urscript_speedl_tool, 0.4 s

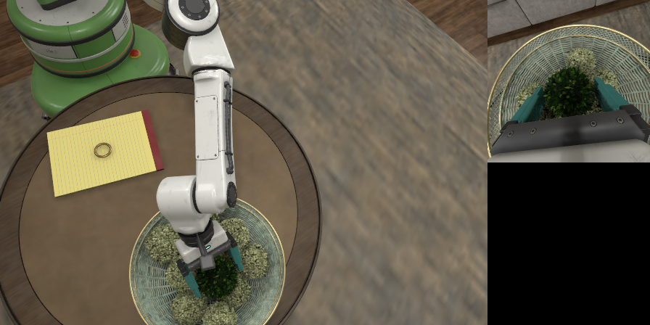R -2 830 141, 31 81 -49, -85 0 -52, 94. Camera 980, 6 89 45, 100 -7 0

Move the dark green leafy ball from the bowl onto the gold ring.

speedl(in_tool([-0.005, 0.001, 0.024, 0.00, 0.00, 0.00]), a=5)
rq_move(0)
